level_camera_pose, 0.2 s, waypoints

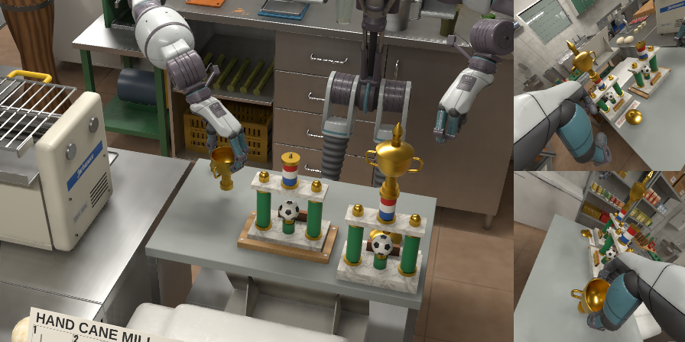R -77 1137 1640, -1 100 0, 72 1 -69, 67, tips 21 13 153, 34 101 155, 8 100 154. L 462 988 1511, 0 100 0, 58 0 81, 28, tips 24 -24 134, 25 -92 135, 9 -54 93. Base. Camera 1273, 0 58 81, 100 0 0
R481784660499600500572501431067t500500500i500500500m500500500 L615747628500600500558500581028t500500500i500500500m500500500 B500500500

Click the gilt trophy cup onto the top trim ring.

R483775657499600499561500421052t504545490i498475496m500477494 Lm500501500
